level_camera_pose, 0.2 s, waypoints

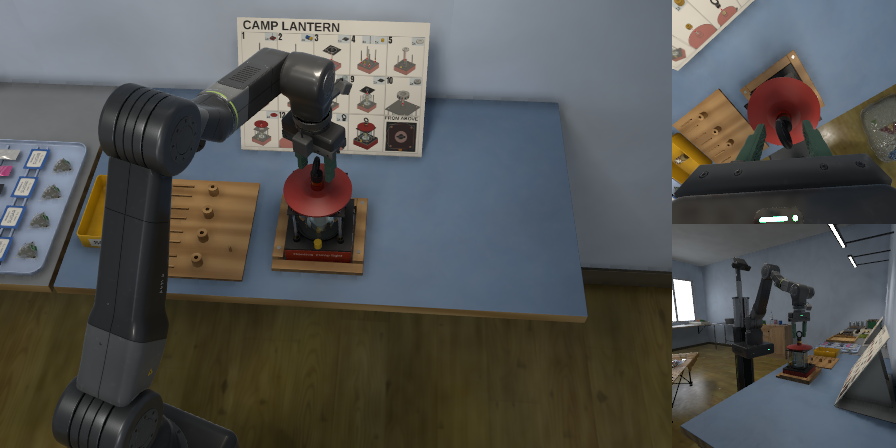R -66 1067 941, 0 100 0, 83 0 -56, 52. Camera 2067, -2 80 60, 100 3 0
R484767485500600500583500444052

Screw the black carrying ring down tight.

R483767485500600500583500444012
